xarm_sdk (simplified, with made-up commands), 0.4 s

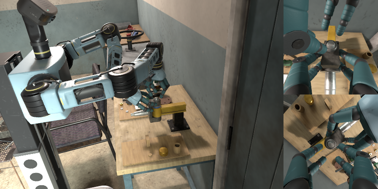R 521 24 204, 1 0 -100, -78 62 0, 37, tips 19 -27 131, 19 27 131, -19 20 130, -19 -20 130. L 485 12 151, 79 0 -61, 0 -100 0, 30, tips 19 23 130, 19 -24 131, -19 -25 131, -19 24 131. Base. Camera 325 -910 715, 11 87 -47, 98 -17 -9
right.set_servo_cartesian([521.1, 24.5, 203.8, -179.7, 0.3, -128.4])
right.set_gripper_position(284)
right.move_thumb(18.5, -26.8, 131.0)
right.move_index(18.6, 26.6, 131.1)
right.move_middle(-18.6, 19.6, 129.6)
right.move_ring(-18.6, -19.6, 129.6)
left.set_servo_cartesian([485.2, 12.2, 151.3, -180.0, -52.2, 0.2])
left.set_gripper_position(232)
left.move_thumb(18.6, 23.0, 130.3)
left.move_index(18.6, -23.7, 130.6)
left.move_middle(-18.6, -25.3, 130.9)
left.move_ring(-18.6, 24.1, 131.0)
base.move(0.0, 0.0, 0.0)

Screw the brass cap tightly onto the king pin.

right.set_servo_cartesian([540.3, -30.7, 219.7, -179.8, 0.3, -119.7])
right.set_gripper_position(297)
right.move_thumb(18.5, -28.2, 131.0)
right.move_index(18.6, 27.8, 131.3)
right.move_middle(-18.6, 27.7, 130.8)
right.move_ring(-18.6, -27.5, 131.1)
left.set_servo_cartesian([483.4, 12.2, 154.8, -179.8, -52.0, 0.1])
left.set_gripper_position(119)
left.move_thumb(18.7, -2.8, 119.4)
left.move_index(18.6, 13.5, 111.5)
left.move_middle(-18.6, 12.9, 111.8)
left.move_ring(-18.6, -14.8, 110.0)
base.move(0.0, 0.1, 0.0)
